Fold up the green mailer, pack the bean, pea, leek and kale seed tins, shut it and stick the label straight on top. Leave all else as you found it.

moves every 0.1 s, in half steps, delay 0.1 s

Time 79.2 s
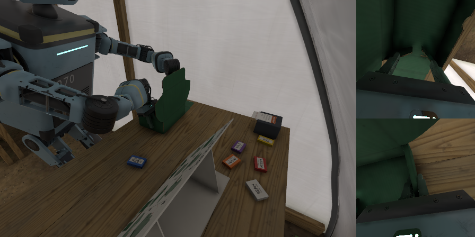C534 R467630422524596484450498413013e438569356 L490617472500600500412500548080e444563533

R503506501501500502493
R503506501501500502493
R502504499498500501494
hold
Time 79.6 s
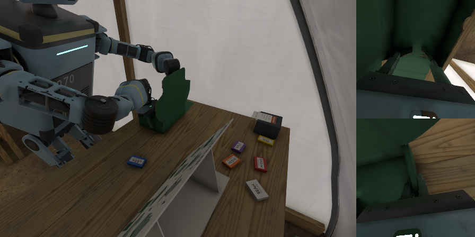C534 R467630422524596484450498413013e438569356 L490617472500600500412500548080e444563533

R503504501
hold
hold
R503504501499500503497
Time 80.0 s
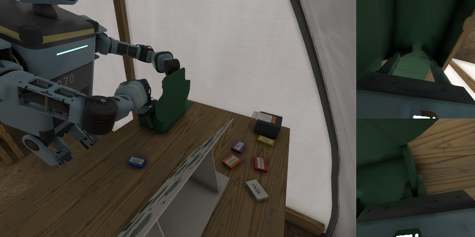C534 R467630422524596484450498413009e438569356 L490617472500600501412500548080e444563533

hold
hold
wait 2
R503504501497500504540
R503504501497500504540
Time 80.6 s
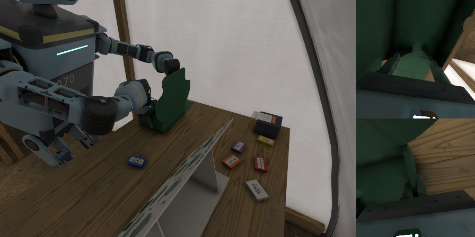C534 R467630422524596485451499413009e438569356 L490617472500600500412500548080e444563533

R503504501496500502540
R503504501498500501531
hold
hold
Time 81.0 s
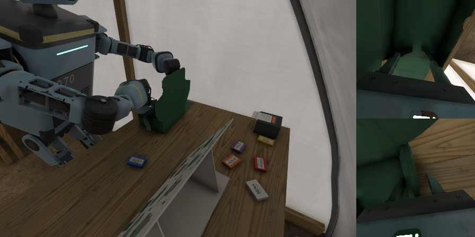C534 R467630422524596484451498413058e438569356 L490617472500600500412500548079e444563533

R506502504502500504500
R512500510508500507500
R514498515512498512500
R515498517512500514500
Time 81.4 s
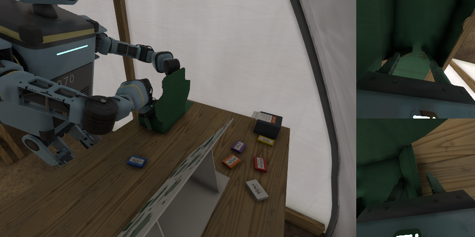C534 R468630423521597488451499413058e438569356 L490617472500600500412500548079e444563533

R513498518509500513500
R511500513505500511500
hold
R504504503
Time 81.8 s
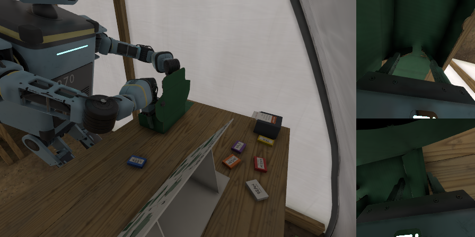C534 R470629426512599493451500413058e438569357 L490617472500600500412500548079e444563533

hold
R504502503
hold
hold
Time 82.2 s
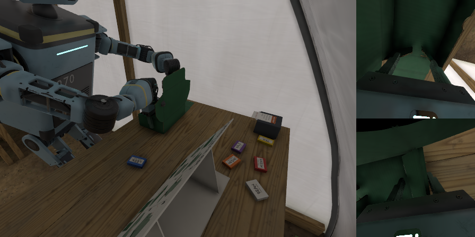C534 R470629426512599493451500413058e438569358 L490617472500600500412500548079e444563533

hold
R498502492494500492460e503490496
R494504483487500482460
R492504479482500473460
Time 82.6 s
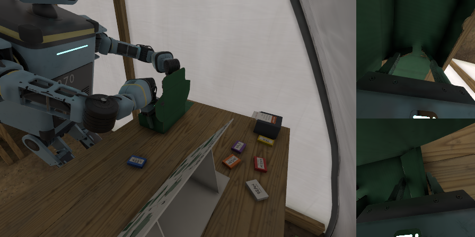C534 R469629425517598490451500413048e438568357 L490617472500600500412500548079e444563533

R492504479480500469500
R497502486480500469500
R504502496480500469500
R506504499481500471500
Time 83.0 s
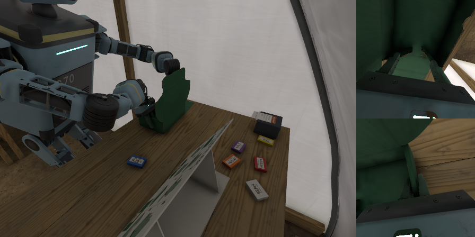C534 R467629422538590478451499413015e439568358 L490617472500600500412500548079e444563533

R504506498486500476500
R502512499491500487500
R502514499
R502514499
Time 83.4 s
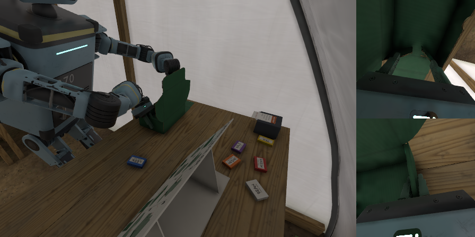C534 R468630421551581471451500413015e438568363 L490617472500600500412500548079e444563533

hold
R502512499
hold
R502512499497500499497
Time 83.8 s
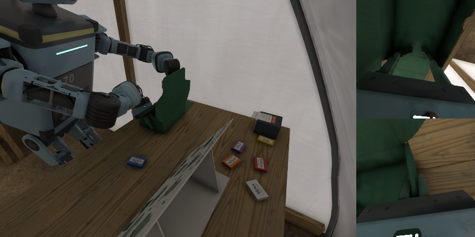C534 R468630421550581471451500413015e438568362 L490617472500600500412500548079e444563533

hold
R502512499497500499497
hold
R502510499497500499497
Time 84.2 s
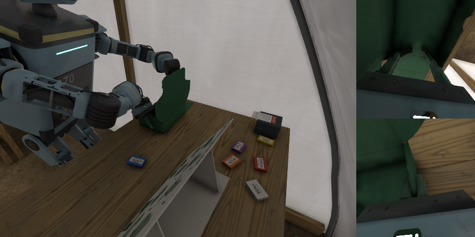C534 R468630421550581471451500413009e438568363 L490617472500600500412500548079e444563533

hold
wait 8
R502504499496500500513e504494507
R502498499494502501500
hold
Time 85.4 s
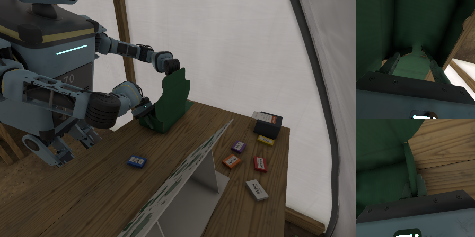C534 R468630421550581471450499413016e439568363 L490617472500600500412500548080e444563533

hold
R504510500498500501500
R504518498
R501524497
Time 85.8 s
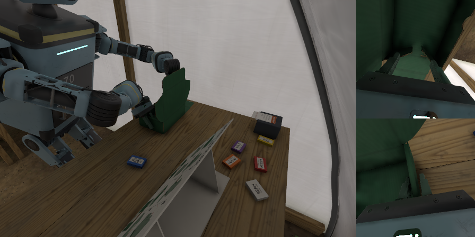C534 R467630421550581469450498413022e439568364 L490617472500600500412500548079e444563533

R502526495
R501526493496502500500
hold
R500524491493502499500
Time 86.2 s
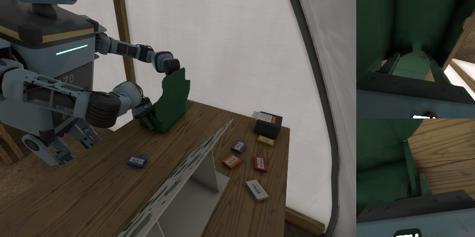C534 R467631421549582470450498414022e438568363 L490617472500600500412500548079e444563533

R500524491491504500500
R501524488
R501524488491504500500
hold
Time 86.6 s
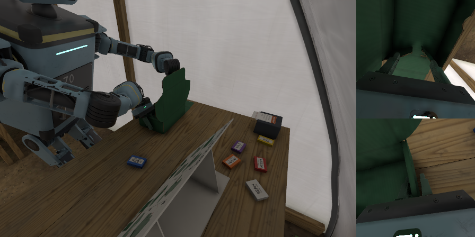C534 R467631421547582469449497414023e438569364 L490617472500600500412500548079e444563533

R501524488488504499500
R498524487
R498524487488506499500
R497526486487506502500
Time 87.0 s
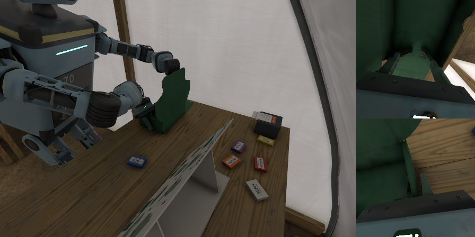C534 R467631421547582467448495414025e438569364 L490617472500600500412500548079e444563533

R497526486487506502507
R497526484486506503500
R497526484486508503500
R496526482
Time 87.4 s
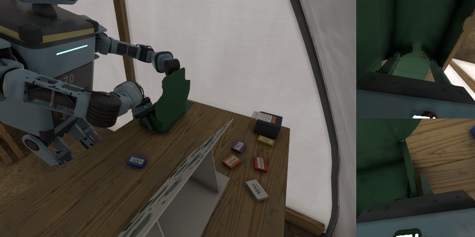C534 R467631421546582466448494415026e438569365 L490617472500600500412500548079e444563533

R496528482485508501500
R496528482484508503500
R496528482484508503500
R496528482
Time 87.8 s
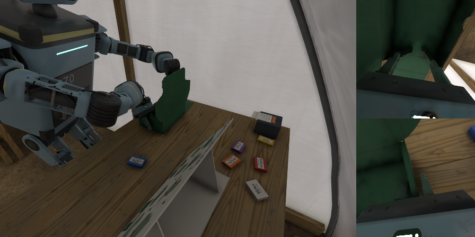C534 R466631420544582464446492416027e438569365 L490617472500600500412500548079e444563533

hold
hold
L494496492495500503500
L489460478489500505500
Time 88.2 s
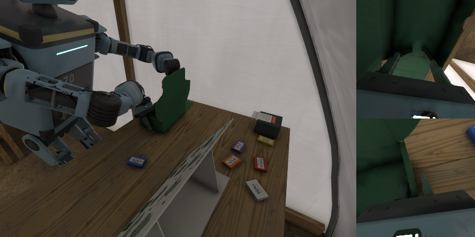C534 R466631420544582463446491416026e438569366 L490617472500600500412500548080e444563533

L481458458482500509500
L470482443478500511500
L465518439479500512500
L470536443479500512500
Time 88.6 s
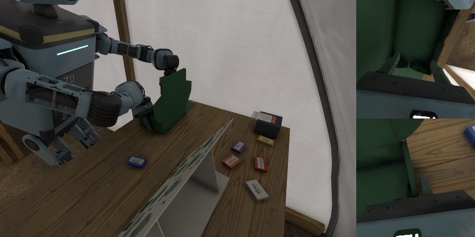C534 R466631420542582461445489417024e438569366 L484612461492599486413500549080e445564532

L477546458483500511500
L483548470487500509500
L491536482491500504500
L496524491495500503500
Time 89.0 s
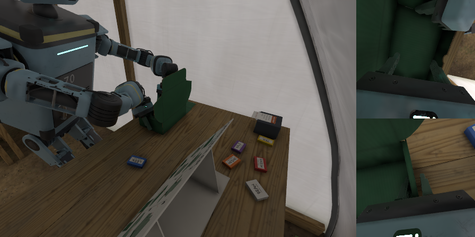C534 R466631420542582461445489417024e438569366 L480620454486596476413500548080e444569530

hold
hold
L502504499
hold
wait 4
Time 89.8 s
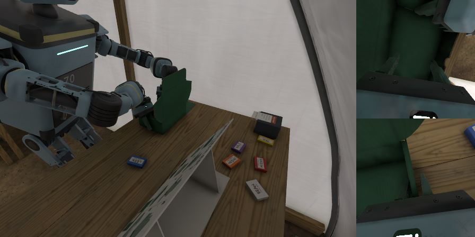C534 R466631420542582461445489417024e438569366 L479622454486596475413500549080e443570530

L500502500
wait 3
R500530487
R499534485
R499536485
R498540483
R498542483
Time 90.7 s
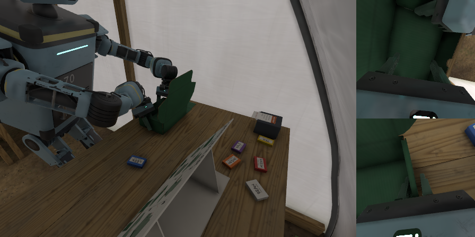C534 R466631420542583462445490417024e438569366 L479622454486596475413500548080e443570530

R498544483
hold
R499542480 L503502501
hold
hold
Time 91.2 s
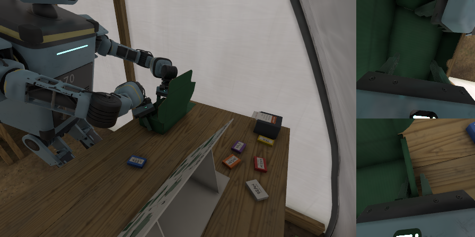C534 R466632420540584463445490417024e438570365 L479622454486596475413500548080e443570530

hold
L509474509505500497518
L514450520511500495500
L522444531515500490500
L529456541518500491500
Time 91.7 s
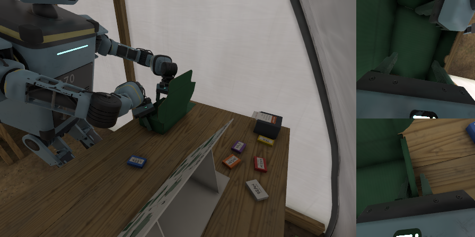C534 R465632420540584463445490417024e438570365 L480617456488597478413500548097e444568531

L539474552520500490500e506466513
R502540481487502491500 L543490561520500490500
L540500558516500492500
L536502551514500493500
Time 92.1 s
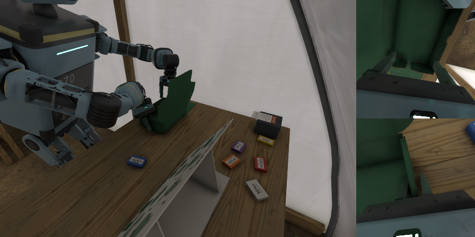C534 R465632420540584463445489417023e438570365 L487610467495600492412500548098e445561533

L526502534511500495500
L515502517
L508502507502500499500
hold
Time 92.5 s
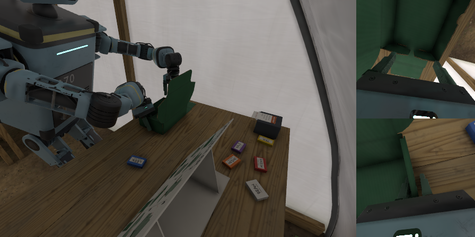C534 R465632420540584463445489417023e438570365 L492610475499600499412499548098e445560535

R502538481
hold
hold
hold
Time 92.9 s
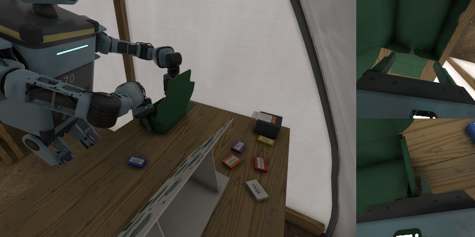C534 R465632420539584462445489417023e438570365 L492610475499600500412500548098e444559535

hold
hold
L504502498
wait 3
R505530487490498489500e498504510
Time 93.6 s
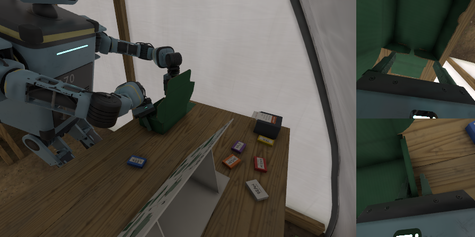C534 R465632420539584462445489417023e438570365 L492610475499600500412500548098e445559535

R507522492496494487500
R510516497497492486500
R512510501500492487500
R511502504503492487500
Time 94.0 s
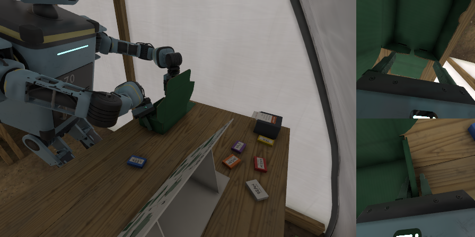C534 R466631420543583465447493416022e438569364 L492610475499600500412500548098e445560535

R512498505504492489500
R509498505502494490500
hold
hold
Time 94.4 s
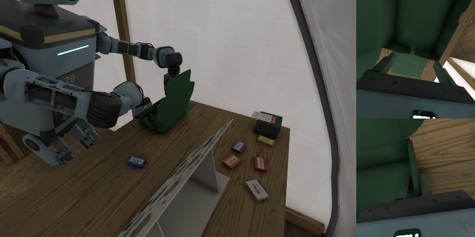C534 R468630421550582470451499413022e439568363 L493610475499600500412500548098e445559535

hold
R500504500500500500478 L503504505500484500460
L505504511500468500460
L506502513500462500460
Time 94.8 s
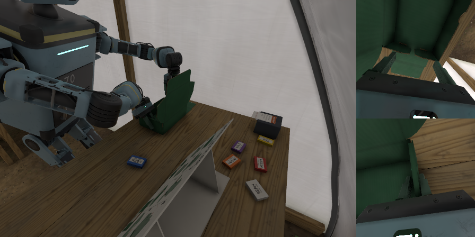C534 R468630422551581471451499413010e439568363 L493610475500600499409500541084e444560535

R498504496 L506502513500462500474
R497504484 L506502513500462500500
R493504468 L506502513500462500500
R490504449e500496455 L507502510502462499500
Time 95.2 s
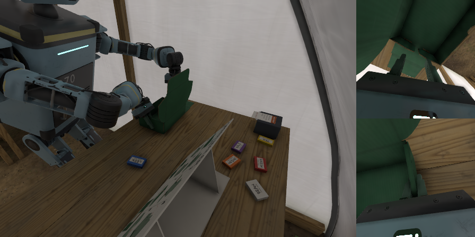C534 R468630421551581471451499413009e439568362 L494610478500600499402500518051e443560536

R490504438e499492445 L507502510503464501500
R488504430e496494437 L507502510501462502500
R487504428e493494436 L507504510500462500500
R487504428e491494436 L507504510500462500500
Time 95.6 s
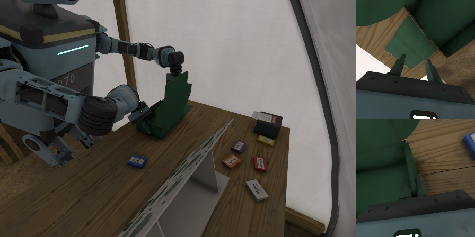C534 R465630409551581471451500413009e439567350 L496610480500600500401500489051e443560536

R487504428e487492437 L509506509500462500500
R486504431e486492440 L510508506500462500500
R487504433e482492442 L511508508500462500500
R490504443498502501500e485494452 L512512507500464500500
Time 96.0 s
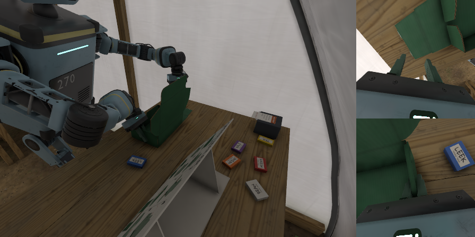C534 R462630393551581471451500413009e435564333 L498611482500600500409500458051e443561536

R493506454e487494464 L517514507500462500500
R496512473 L519522506500462500500
R497522484 L520520504500464500500
R496530488 L519524502500464500500
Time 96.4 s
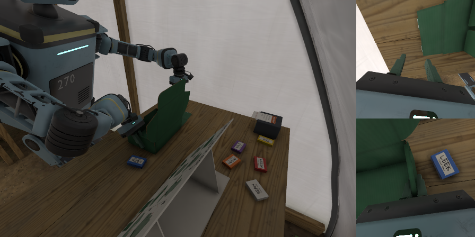C534 R461630385551581471451500413009e434563328 L501613484500600500422500437051e443563535

R496536487 L521524501500462500500
R493538486 L521522501500466500500
L520518499500470500500
L513510500502480499500
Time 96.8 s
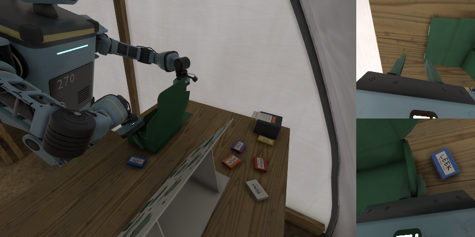C534 R461631386550582473451501413010e433564327 L505618485500600500442499419051e444565532

L508504498502488499500
L504502500
hold
hold
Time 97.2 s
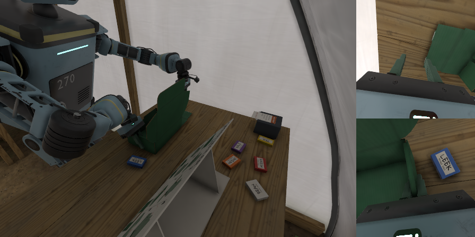C534 R461631385550582473451501413009e433564326 L506620485500600500451500413051e445566530

hold
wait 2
L503496496
hold
hold
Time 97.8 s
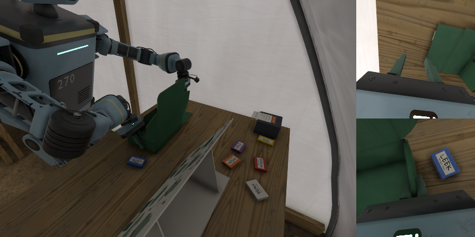C534 R461631385550582473451501413009e433564326 L506620485500600500451500413051e445566530

hold
R498532487 L520522495
R498530487 L536544491500498500500e516508470
L527554491
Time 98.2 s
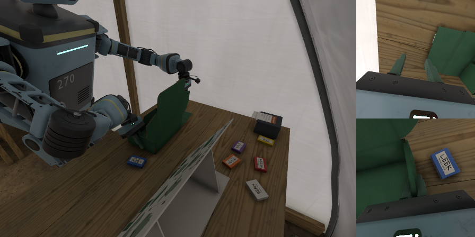C534 R461631386550582472451501413009e433564327 L509623484500600500451500413051e446567529

L510550493
L498544492
L496532488
L494518483
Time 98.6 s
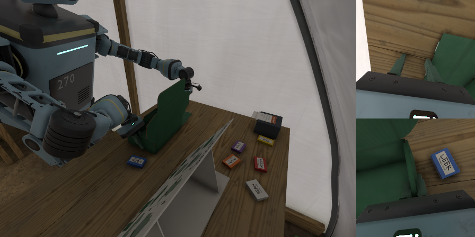C534 R461631386550582472451501413009e433564327 L510633483500600500452500412051e447570525

L492506479
L492496484
L493494486498500501500
L495490485495502503500
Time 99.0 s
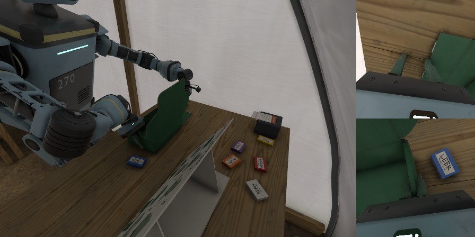C534 R461631386550582472451501413009e433564327 L509633481501600501452501412048e447571524

L495484485489502505500
L493480481479502512500
L492478479470500517500
L489478474467500519500
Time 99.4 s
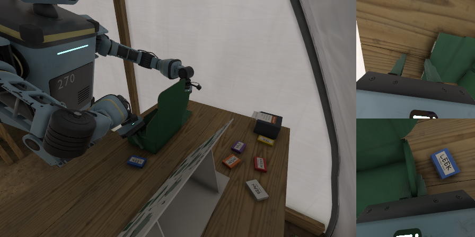C534 R461631385550582472451500413009e433564327 L509630480496600492452491413048e446570525

L484480468466502521500
L480492459466502521500
L473506451466500521500
L471508445466500521500
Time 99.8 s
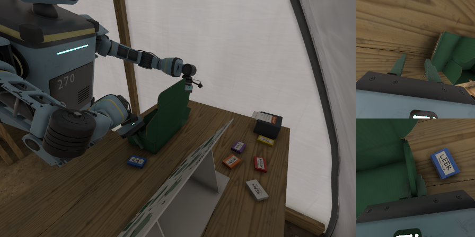C534 R461631385550582472450501413009e433564327 L506626474482593468455463419050e446571525

L473500449467500519500
L474492448467500519500
L469490442465500519500
L470486443467500519500e495518489
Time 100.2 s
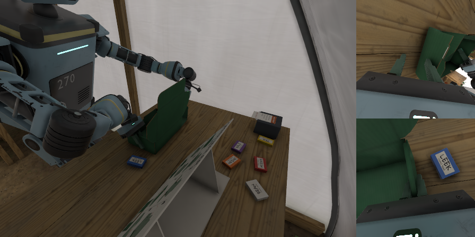C534 R461631385550582472450501413009e433564327 L500625464470579446462439431050e445576521

L471480445467500519500
L472478447468500520500
L472480447469500520500
L474484448477498511500
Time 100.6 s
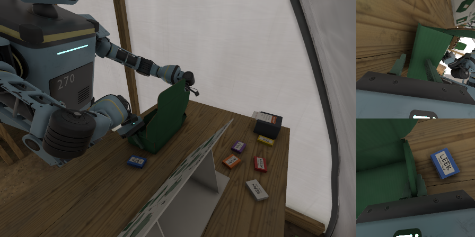C534 R461631385550582472450500413009e433564327 L494621453461559429472419448051e444580519

L479488452486494503500
L486488458502490490500
L489490465517488480500
L492492470524486477500
